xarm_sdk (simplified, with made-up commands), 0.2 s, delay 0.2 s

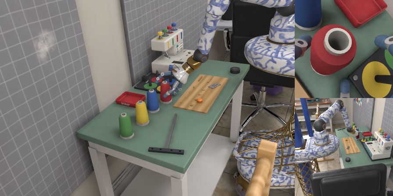R 535 376 789, 60 45 -66, 53 -84 -9, 104, tips 0 -61 147, 53 30 146, -49 31 144. Base. Camera -97 1457 1470, 49 -71 -50, -85 -52 -10
arm.set_servo_cartesian([534.6, 376.5, 789.1, -172.3, -48.1, 26.3])
arm.set_gripper_position(622)
arm.move_thumb(0.0, -61.5, 146.6)
arm.move_index(52.6, 30.1, 146.3)
arm.move_middle(-48.7, 31.2, 143.6)
base.move(0.0, 0.0, 0.0)

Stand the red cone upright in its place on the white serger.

arm.set_servo_cartesian([531.4, 376.5, 790.4, -177.4, -34.6, 30.8])
arm.set_gripper_position(767)
arm.move_thumb(0.0, -61.1, 146.6)
arm.move_index(52.9, 30.4, 146.2)
arm.move_middle(-88.6, 43.5, 133.8)
base.move(0.0, 0.1, 0.0)
